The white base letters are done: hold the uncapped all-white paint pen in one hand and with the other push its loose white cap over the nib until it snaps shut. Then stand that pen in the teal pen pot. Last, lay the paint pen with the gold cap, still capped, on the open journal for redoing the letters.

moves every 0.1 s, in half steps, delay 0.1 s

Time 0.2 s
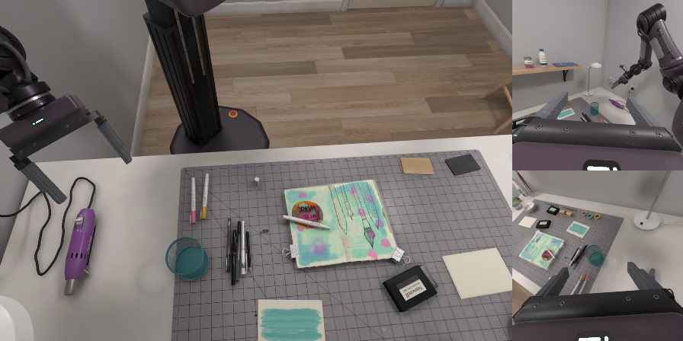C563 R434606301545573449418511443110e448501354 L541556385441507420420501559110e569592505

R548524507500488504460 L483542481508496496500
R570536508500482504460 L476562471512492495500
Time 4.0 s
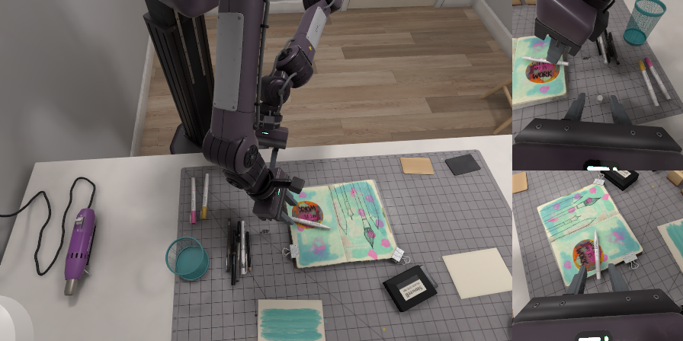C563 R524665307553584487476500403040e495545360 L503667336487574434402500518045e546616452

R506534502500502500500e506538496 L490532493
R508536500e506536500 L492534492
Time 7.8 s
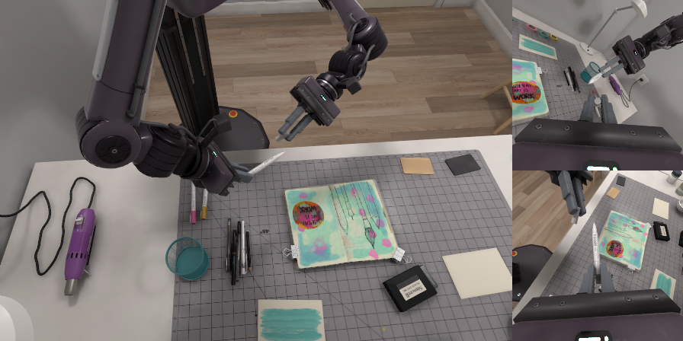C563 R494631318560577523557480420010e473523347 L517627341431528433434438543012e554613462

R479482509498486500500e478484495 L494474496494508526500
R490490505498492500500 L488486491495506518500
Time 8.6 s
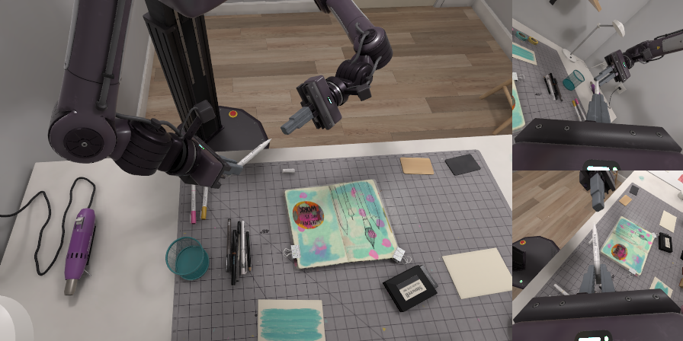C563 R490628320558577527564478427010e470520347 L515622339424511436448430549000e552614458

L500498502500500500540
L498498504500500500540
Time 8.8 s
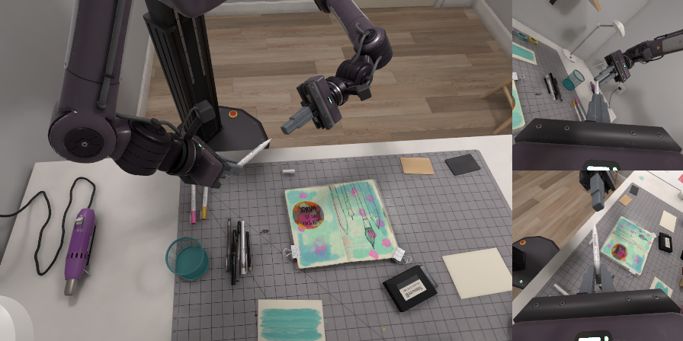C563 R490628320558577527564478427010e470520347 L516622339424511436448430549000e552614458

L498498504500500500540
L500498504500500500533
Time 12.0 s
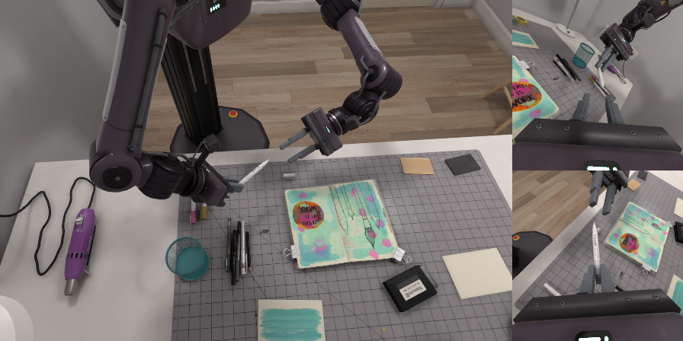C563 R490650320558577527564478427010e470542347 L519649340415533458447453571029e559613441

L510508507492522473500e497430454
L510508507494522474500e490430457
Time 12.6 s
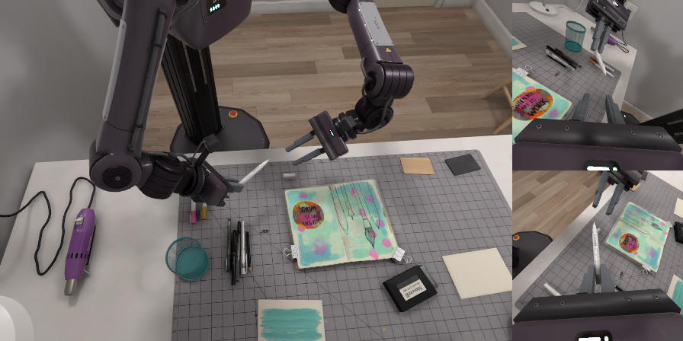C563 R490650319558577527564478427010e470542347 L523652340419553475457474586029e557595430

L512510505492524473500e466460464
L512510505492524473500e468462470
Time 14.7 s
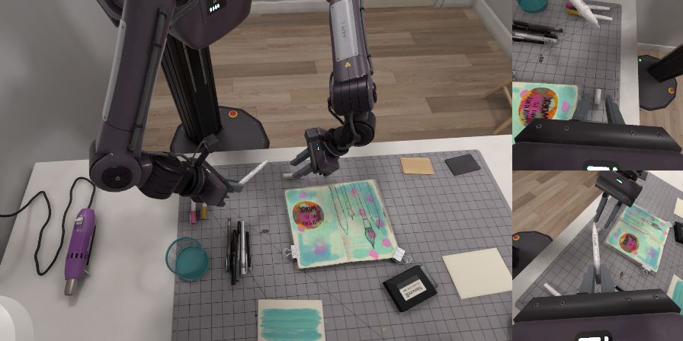C563 R490650320558577527564478427010e470542347 L527669340446584495490500600029e545583419

L494510506500502500500
L490522505500506500500
L486530505498506500500
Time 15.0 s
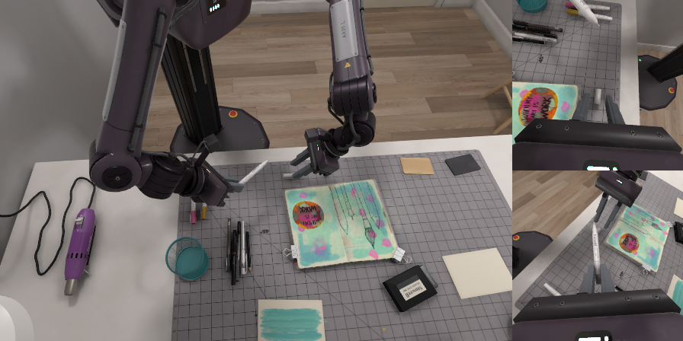C563 R490650320558577527564478427010e470542347 L527671340446584496491500600029e543584418

L488532503498504500500
L490528505
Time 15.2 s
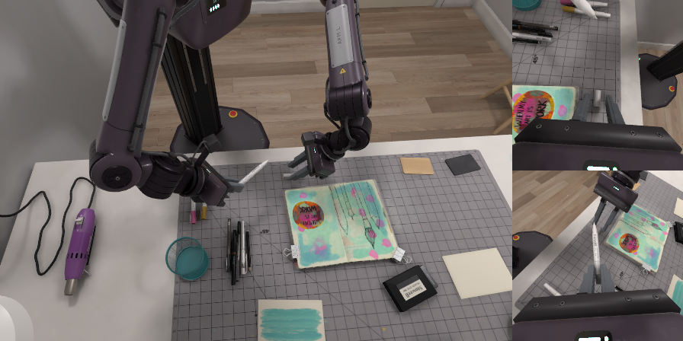C563 R490650319558577527564478427010e470542347 L525674340445584496494500600029e542587417

L490524505500502500500
L496512504
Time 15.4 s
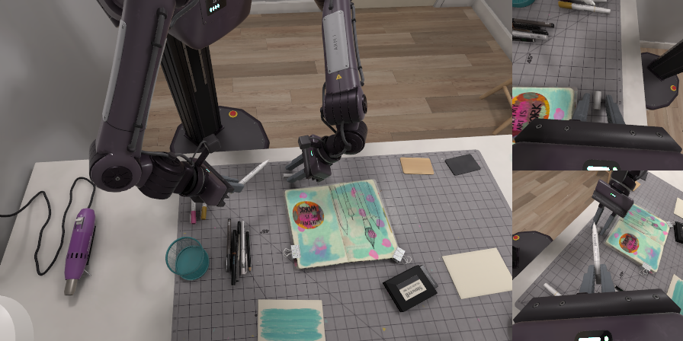C563 R490650319558577527564478427010e470542347 L524677340445584497494500600029e541588417

L498502504
L498502504500500500471
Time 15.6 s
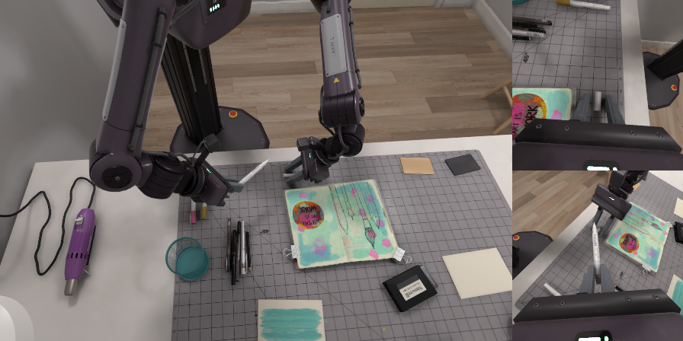C563 R490650320558577527564478427010e470542347 L524678340445584497495500600029e540589417

R500500502
hold
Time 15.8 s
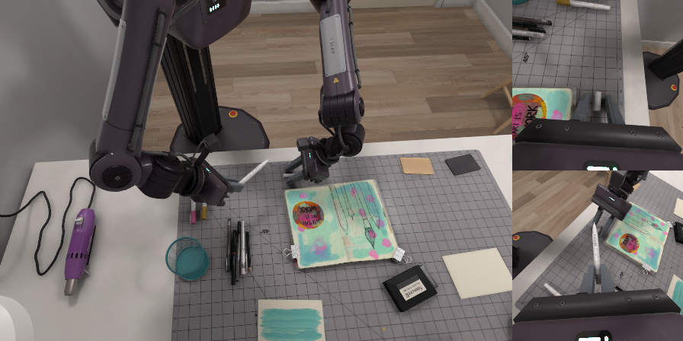C563 R490650320558577527564478427010e470542347 L524678340445584497495500600029e540589417

hold
hold
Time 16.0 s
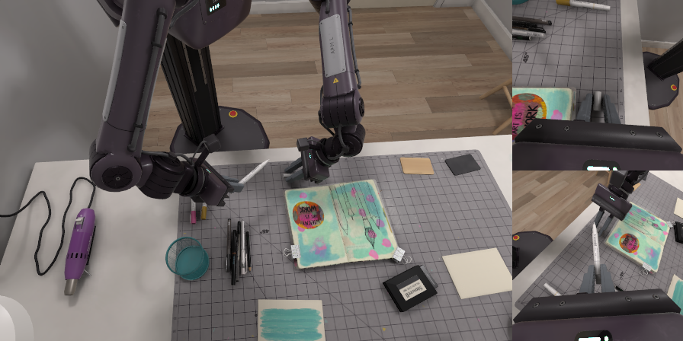C563 R490650320558577527564478427010e470543347 L524678340445584497495500600012e540589417

hold
hold
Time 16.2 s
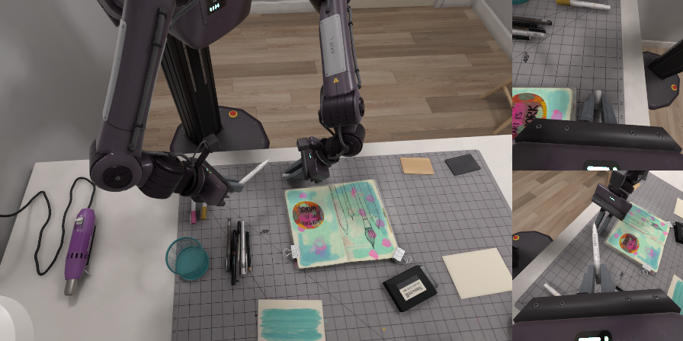C563 R490650320558577527564478427010e470543347 L524678340445584497495500600012e540589417

hold
R496492504504502502500e492494500 L498486504
R490486505508506506500e484484501 L498468504
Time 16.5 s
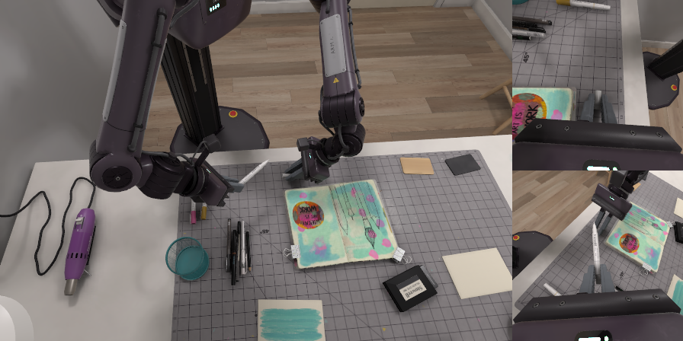C563 R490650320557577527564478426010e469542347 L524678340445584497495500600012e541588417

R484476507511508511500e474474502 L498440504496498500500
R477470511515512513500e466468504 L494422506490496499500
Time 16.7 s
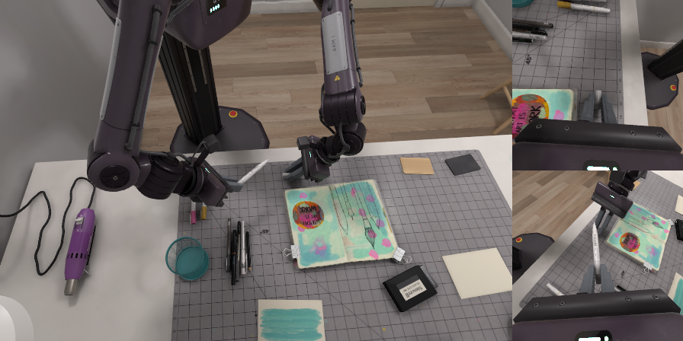C563 R489649320557577528563482425010e468541347 L524675340445584497495500600012e541587417

R473464512519514517500e462468506 L486416505482492501500
R473462512523516519500e468474506 L478420503472490500500
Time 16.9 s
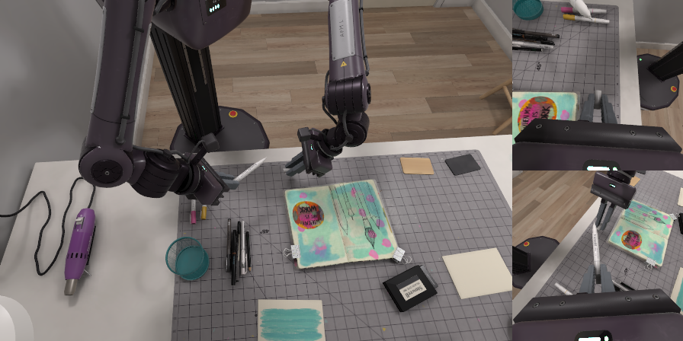C563 R487646320554578530560489421010e464537348 L523667340446584493493504600012e547581421

R473462510523516519500 L474424500468490500500
R471464510521516517500 L472426498466490502500
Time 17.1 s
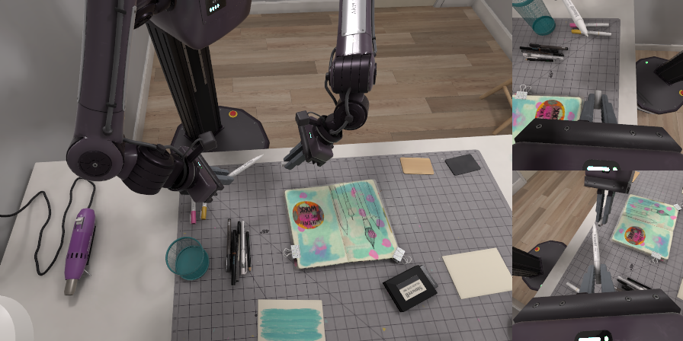C563 R484642322550579534556500417010e461533350 L521658340446583483490514598012e556577428

R471464512521516517500e466480504 L472430498466488502500
R471462512523516517500e450476501 L474430500468488500500
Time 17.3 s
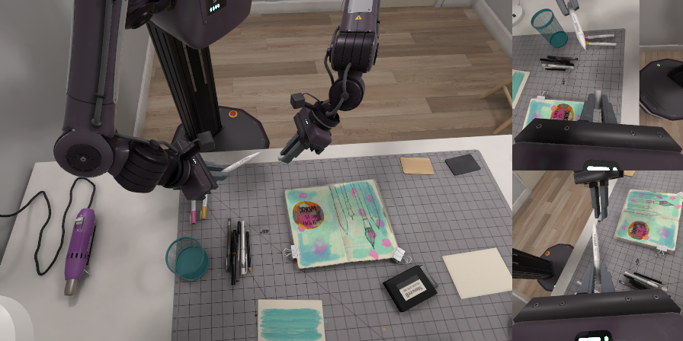C563 R480637323546580538548514414010e456529351 L517648340448578467484530594012e565575439

R473462512521514517500e456482501 L472430500468488500500
R477468509519514515500 L472432500468490500500
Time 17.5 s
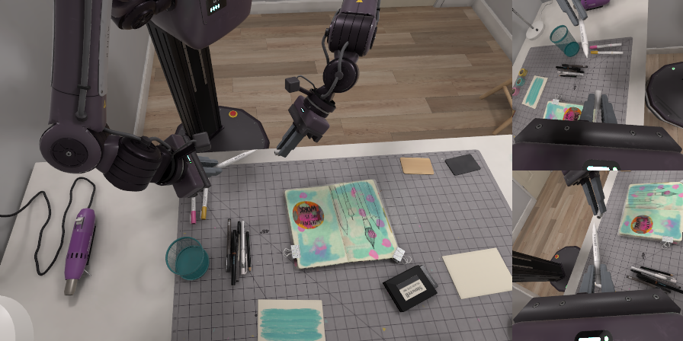C563 R477633324544579543542524412010e451527352 L514641339450574455480541589012e569575445

R484476507513510511500 L472442498468490500500
R490484505510506509500 L472454492472490500500
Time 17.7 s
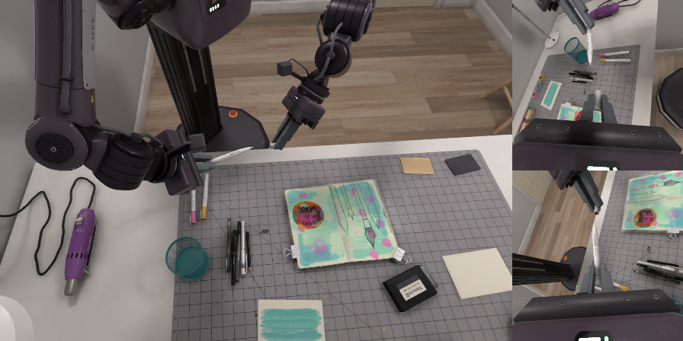C563 R475630324542579545537531412010e450526352 L512635339451569447478549584012e570575448

R496492506 L472474492478492501500
R498496504 L476490493486496501500
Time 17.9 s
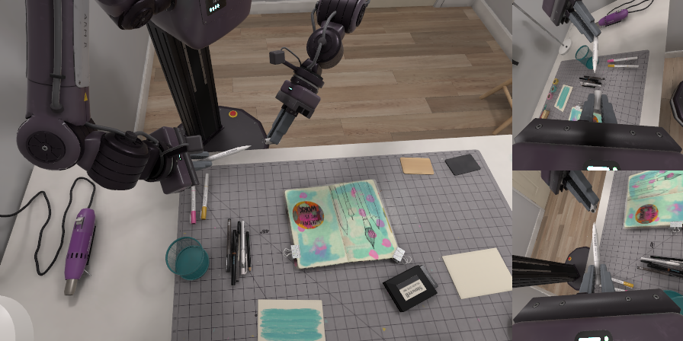C563 R474628325540578547533536413010e448525352 L508629338454562436474559576012e572577451

L486498497492498502500
hold
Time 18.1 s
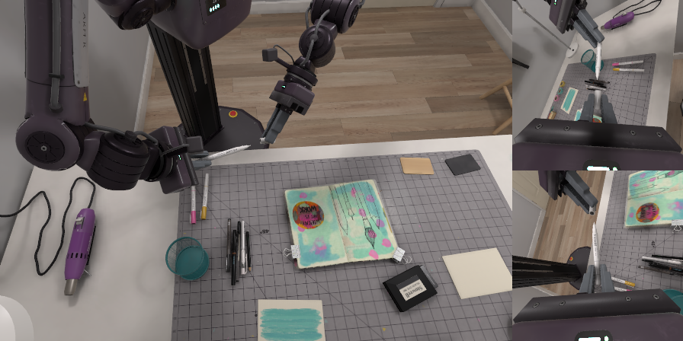C563 R474628325540578548533536413010e448525353 L506629337455559433473562574012e572577450

hold
L502498502
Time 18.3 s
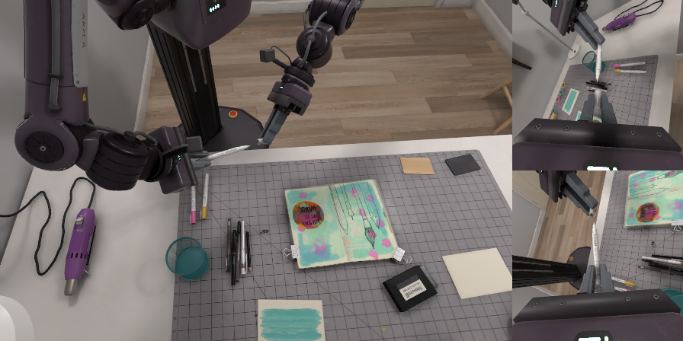C563 R474628325540578548533536413010e448525353 L505629337455558432472563573012e572578450

hold
hold
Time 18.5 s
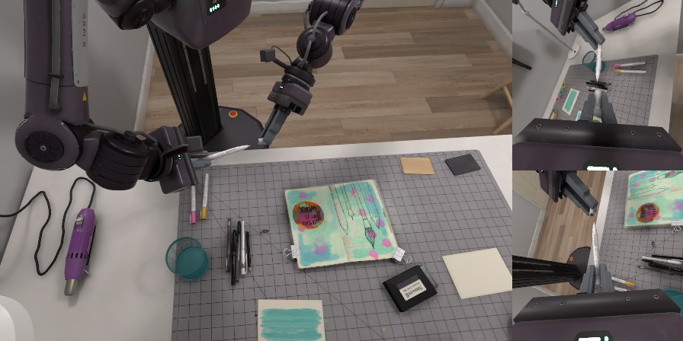C563 R474628325540578548533536413010e448525353 L506629337455558432472563573012e572578450

hold
L500498502
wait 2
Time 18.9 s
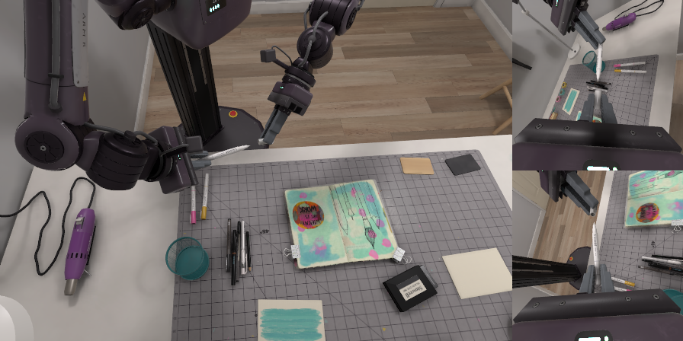C563 R474628325540578548533536413010e448525353 L506629337455558432472563573012e572578450

L484500495
L471500488
L469500488
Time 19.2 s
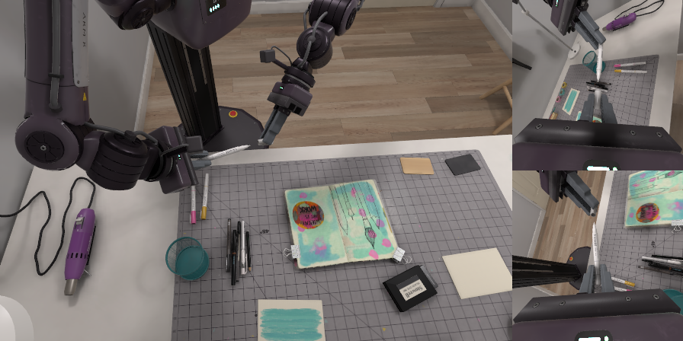C563 R474628325540578548533536413010e448525353 L505629336454558432472563573012e571578449

L476498493
L482498495
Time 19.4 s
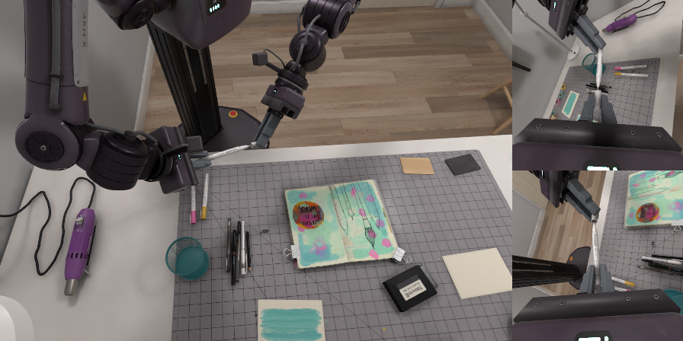C563 R474628325540578548533536413010e448525353 L501629334454558433473563573012e570578446

L484500495
L484500495
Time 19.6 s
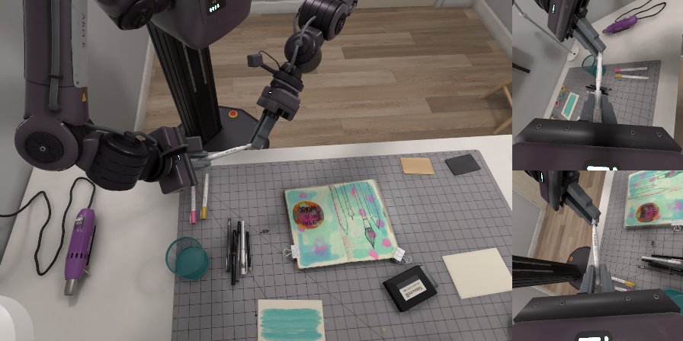C563 R474628325540578548533536413010e448525353 L498629333455558432472563573012e568578444

L488500497
L490498501
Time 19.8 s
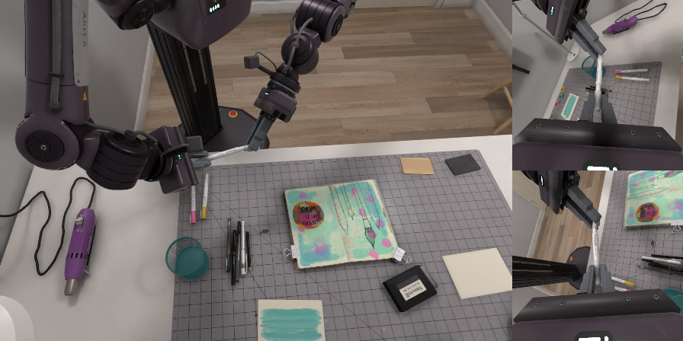C563 R474628325540578547533536413010e448525353 L497629332454558432472563573012e568578443

L490494505
L490490507
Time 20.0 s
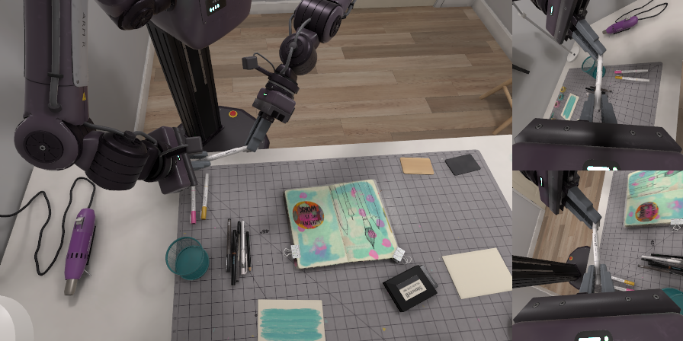C563 R473628325540579547533536413010e448525353 L497629332455558432472563573012e568578443

L490488507500500500500
L490490505502496496500
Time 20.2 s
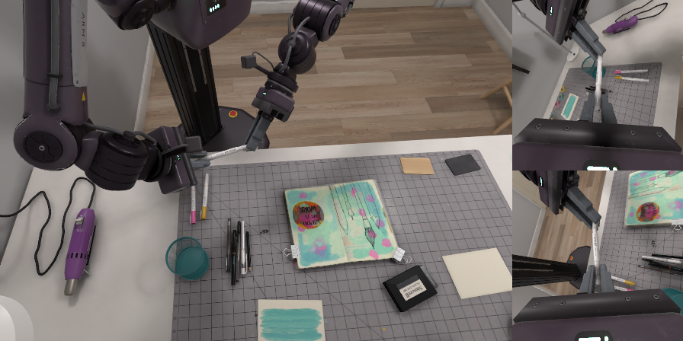C563 R473628325540578548534536413010e448525353 L497629333455559432472563573012e568578443

L494494504505492490500
L494498502505490488500
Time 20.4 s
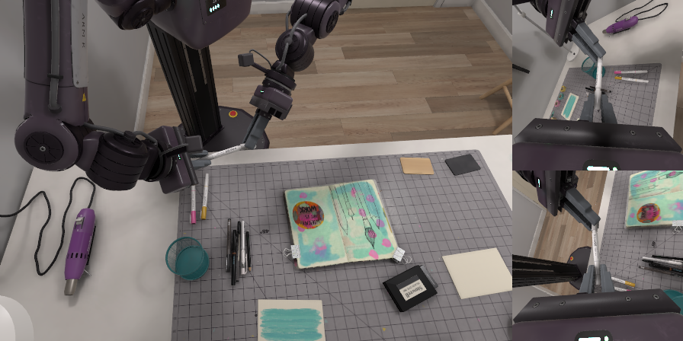C563 R474628325540578548534536413010e448525352 L496628333457560432472563573012e567577442

L494500500503490488500
L494502500502494492500
